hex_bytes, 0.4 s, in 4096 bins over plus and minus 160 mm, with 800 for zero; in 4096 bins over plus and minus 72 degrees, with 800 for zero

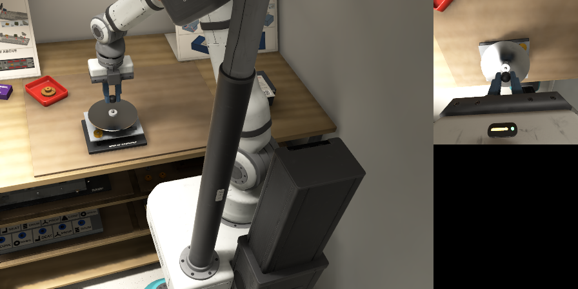R -186 827 981, 0 100 0, 94 0 35, 19. Base. Camera 981, 9 70 71, 99 -13 0

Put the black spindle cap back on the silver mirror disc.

7FF7FE966800800800FFF800800800
